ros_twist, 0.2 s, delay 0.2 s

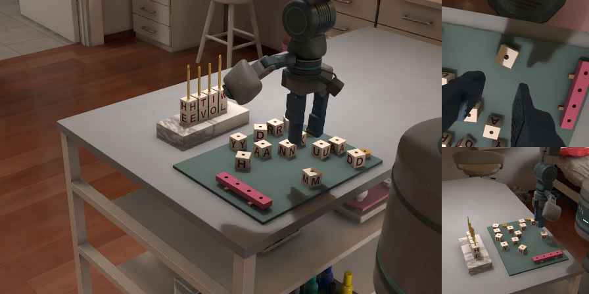R 410 34 111, 1 1 -100, 3 100 1, 36. Base. Camera -387 827 679, 70 -53 -47, -59 -81 2

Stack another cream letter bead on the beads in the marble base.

twist: {linear: {x: -0.017, y: -0.001, z: -0.058}, angular: {x: 0.04, y: -0.02, z: -0.08}}
gripper: {position: 0.036}
cmd_vel: {linear: {x: 0.000, y: 0.000}, angular: {z: 0.00}}
